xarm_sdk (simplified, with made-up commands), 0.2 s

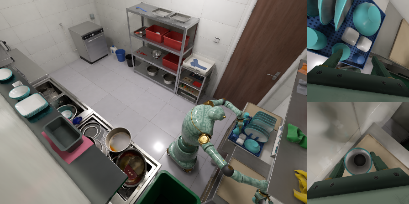R 628 -569 987, 26 -30 -92, -83 -56 -5, 72. L 524 159 940, 35 -35 -87, -16 -94 31, 88. Base. Camera -202 -1011 2499, -19 62 -76, 95 30 1
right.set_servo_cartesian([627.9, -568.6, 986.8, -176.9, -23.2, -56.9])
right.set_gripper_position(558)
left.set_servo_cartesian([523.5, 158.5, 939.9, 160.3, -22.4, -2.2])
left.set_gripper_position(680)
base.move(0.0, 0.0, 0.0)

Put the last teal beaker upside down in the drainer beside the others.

right.set_servo_cartesian([620.6, -510.9, 991.7, -174.0, -13.7, -60.4])
right.set_gripper_position(481)
left.set_servo_cartesian([525.9, 133.4, 950.5, 148.5, -18.7, 4.5])
